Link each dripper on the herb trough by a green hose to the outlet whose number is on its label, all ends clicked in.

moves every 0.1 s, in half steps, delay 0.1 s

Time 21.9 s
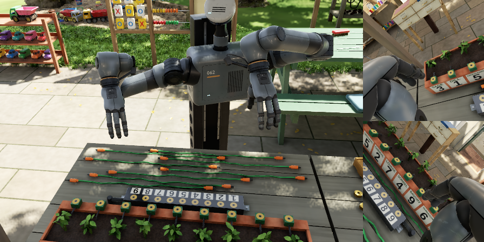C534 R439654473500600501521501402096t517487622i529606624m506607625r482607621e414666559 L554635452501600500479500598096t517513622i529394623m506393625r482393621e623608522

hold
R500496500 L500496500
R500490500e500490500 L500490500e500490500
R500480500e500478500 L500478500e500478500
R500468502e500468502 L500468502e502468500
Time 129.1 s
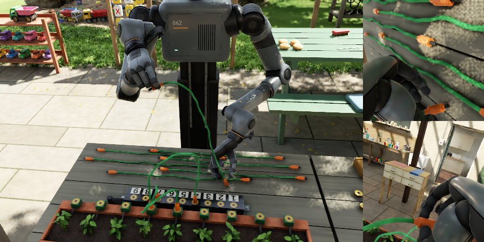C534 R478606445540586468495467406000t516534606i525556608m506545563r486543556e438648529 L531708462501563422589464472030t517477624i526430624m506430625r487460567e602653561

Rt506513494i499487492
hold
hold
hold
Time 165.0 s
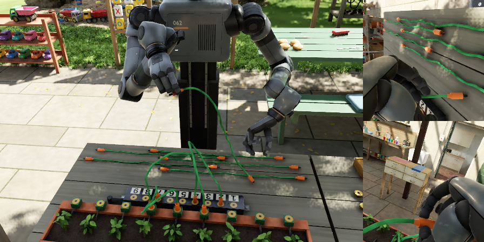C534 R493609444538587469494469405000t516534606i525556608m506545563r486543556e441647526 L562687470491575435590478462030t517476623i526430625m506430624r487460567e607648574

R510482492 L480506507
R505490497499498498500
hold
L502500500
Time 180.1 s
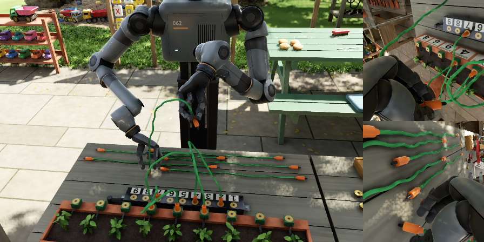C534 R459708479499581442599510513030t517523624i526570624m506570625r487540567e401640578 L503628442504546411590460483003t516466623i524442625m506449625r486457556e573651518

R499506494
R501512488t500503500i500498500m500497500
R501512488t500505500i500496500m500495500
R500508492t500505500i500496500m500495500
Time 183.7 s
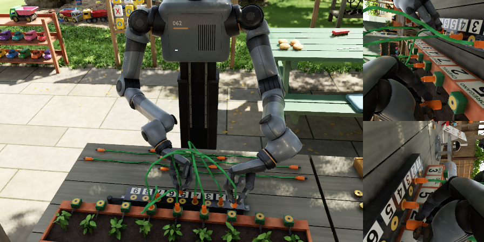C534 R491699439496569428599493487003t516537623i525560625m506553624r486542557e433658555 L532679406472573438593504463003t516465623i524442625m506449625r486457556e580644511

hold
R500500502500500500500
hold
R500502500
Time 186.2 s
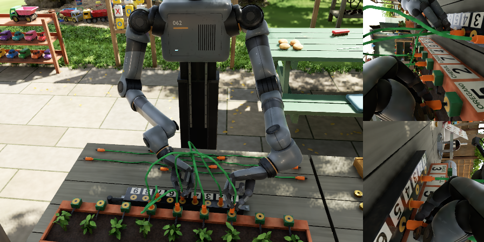C534 R492704437495569427599492486003t516537623i525560625m506553624r486542557e435658553 L531683405463566435592514463003t516465624i524442626m506449625r486457556e578645511

L500510500500500500500t503476491i499514495m500511494
Lt503474489i499516494m500512493
Lt504472489m500513493
hold
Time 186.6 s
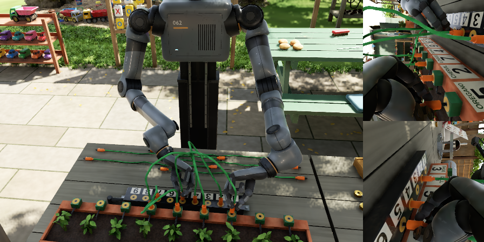C534 R492704437495569427599492486003t516537623i525560625m506553624r486542557e435658553 L531684405463566434592514463003t516465624i524442625m506450625r486457556e578645512

hold
L500504498
L500498498
L500494498
L500492500t503475490i499515494m500512493
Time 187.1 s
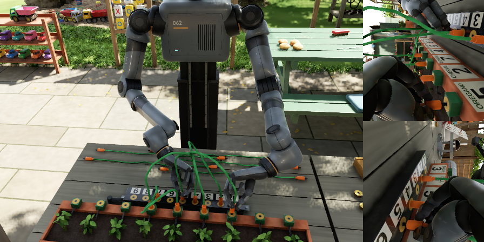C534 R492704437495569427599492486003t516537623i525560625m506553624r486542557e435658553 L531683405463566435592514463002t516465624i524442626m506449625r486457556e578645512

L500494500t503480493i499513495m500510495
hold
hold
hold
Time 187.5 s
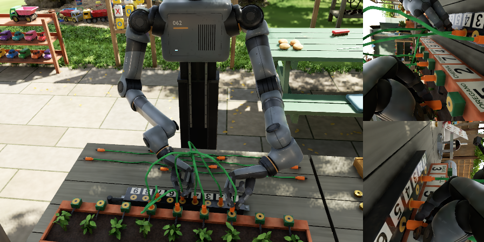C534 R492704437495569427599492486003t516537623i525560625m506553624r486542557e435658553 L531682405463566435592514463003t516465624i524442626m506449625r486457556e578645512

hold
L497500497
L495500497
L495504497
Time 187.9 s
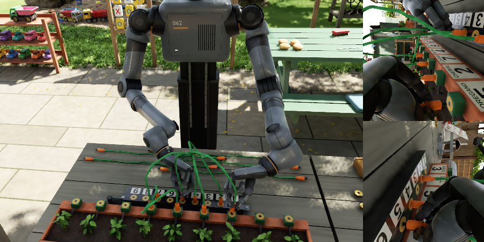C534 R492704437495569427599492486003t516537623i525560625m506553624r486542557e435658553 L531682405463566435592514463003t516465624i524442625m506450625r486457556e578645511

L499508498
L500508500
L500508500
L500510500
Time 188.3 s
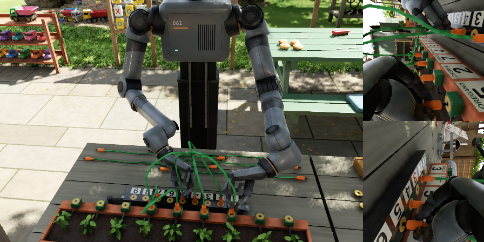C534 R492704437495569427599492486003t516537623i525560625m506553624r486542557e435658553 L530683404463566435592514463003t516465624i524442625m506450625r486457556e578645511

L500512500t503478492i499513495m500510494
L500512500t503475490i499515494m500512493
Lt504473489i499516494m500513493
Lt504472488m500513492
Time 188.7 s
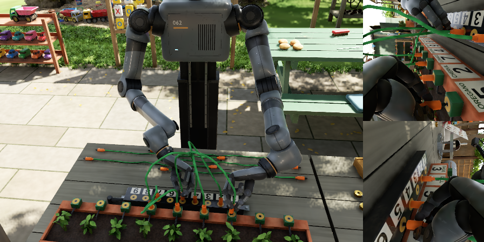C534 R492704437495569427599492486003t516537623i525560625m506553624r486542557e435658553 L530683405463566434592514463003t516465624i524442625m506450625r486457556e578645511

hold
hold
L500506498
L500500498
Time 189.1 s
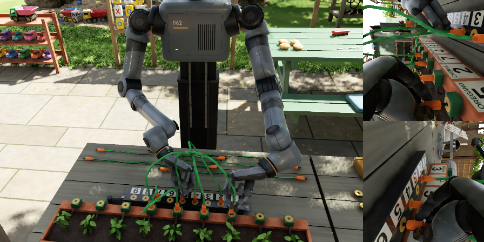C534 R492704437495569427599492486003t516537623i525560625m506553624r486542557e435658553 L530683405463566434592514463002t516465624i524442626m506450625r486457556e578645511

L500496498
L500494500t504475490i499515494m500512493
Lt503480493i499513495m500510495
L500498500
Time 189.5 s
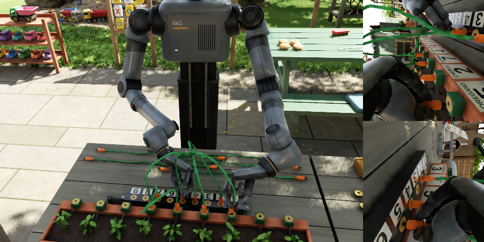C534 R492704437495569427599492486003t516537623i525560625m506553624r486542557e435658553 L530683405463566435592514463002t516465624i524442626m506450625r486457556e578645511

hold
hold
hold
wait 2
L500498500
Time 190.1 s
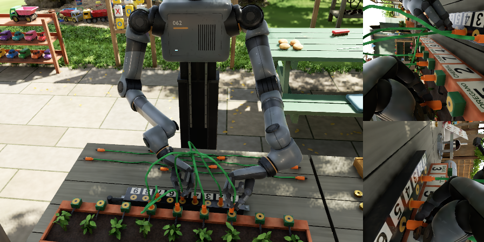C534 R492704437495569427599492486003t516537623i525560625m506553624r486542557e435658553 L530682405463566435592514463003t516465624i524442626m506450625r486457556e578645511

L500502500
L500506500
L500510500
L500510498
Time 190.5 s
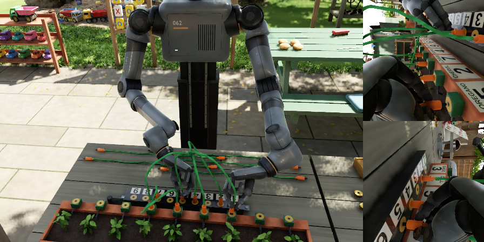C534 R492704437495569427599492486003t516537623i525560625m506553624r486542557e435658553 L531683405463566435592514463003t516465624i524442626m506450625r486457556e578645511

L500510498
L500512500t503476491i499514495m500511494
Lt503474490i499516494m500512493
Lt504471488i499517493m500513492
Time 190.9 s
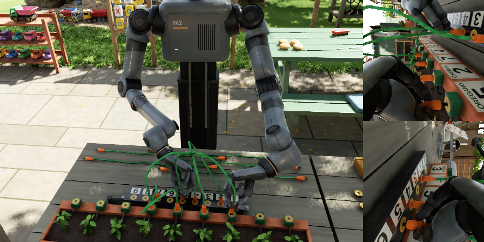C534 R492704437495569427599492486003t516537623i525560625m506553624r486542557e435658553 L531683405463566434592514463003t516465624i524442626m506450625r486457556e578645511

hold
hold
L500506498
L500500498
L500496498
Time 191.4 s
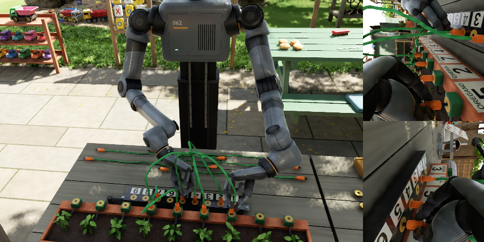C534 R492704437495569427599492486003t516537623i525560625m506553624r486542557e435658553 L531683405463566435592514463002t516465624i524442625m506450625r486457556e578645511

L500494498t504474490i499515494m500512493
L500494500t503479493i499513496m500509495
hold
hold
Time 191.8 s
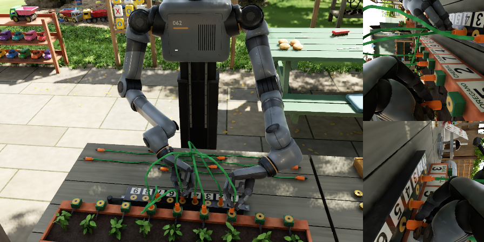C534 R492704437495569427599492486003t516537623i525560625m506553624r486542557e435658553 L531682405463566435592514463003t516465624i524442626m506450625r486457556e578645511

Lt503478492i499513495m500510495
hold
hold
L500500500
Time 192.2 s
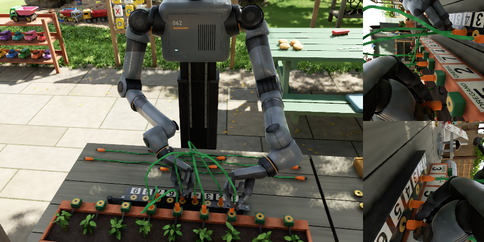C534 R492704437495569427599492486003t516537623i525560625m506553624r486542557e435658553 L531682405463566435592514463003t516465624i524442626m506450625r486457556e578645511

L500500502
L500502502
L500506500
L500508500
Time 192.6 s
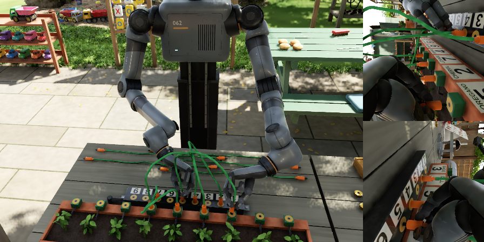C534 R492704437495569427599492486003t516537623i525560625m506553624r486542557e435658553 L531683405463566435592514463003t516465624i524442626m506450625r486457556e578645512

L500510500
L500510500
L500512500t503477492i499514495m500511494
L500512500t504474490i499515494m500512493
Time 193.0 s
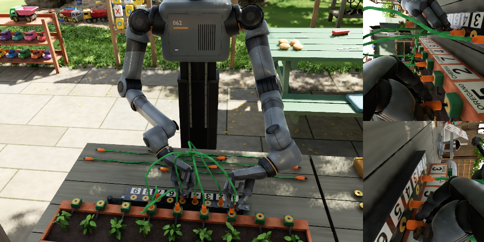C534 R492704437495569427599492486003t516537623i525560625m506553624r486542557e435658553 L531683405463566434592514463003t516465624i524443626m506450625r486457556e578645512

Lt504472488i499516493m500513492
Lt504471488i499517493m500514492
hold
hold
L500506500
